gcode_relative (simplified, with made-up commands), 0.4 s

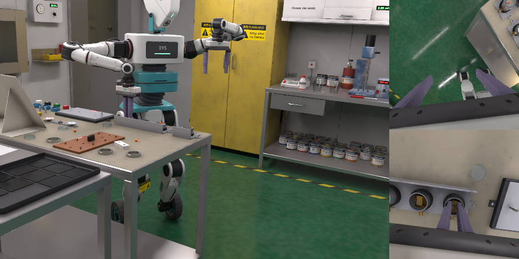R 339 -284 34, 0 0 -100, -87 -49 0, 15. L 382 219 272, 0 0 -100, 0 -100 0, 128. Base. Camera 2217 -1032 512, -82 51 -25, 51 86 5

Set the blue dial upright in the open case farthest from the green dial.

T1 G91 G1 X0.0 Y0.0 Z0.0 A0.0 B0.0 C0.0 S30.1
